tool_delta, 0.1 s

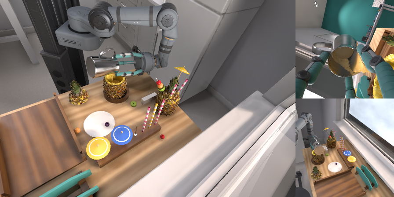R -76 438 532, -78 -24 -58, -61 48 62, 70. Base. Camera 638, 12 77 63, 99 -15 0

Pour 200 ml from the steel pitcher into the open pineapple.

R500500500500501500480 B500500500
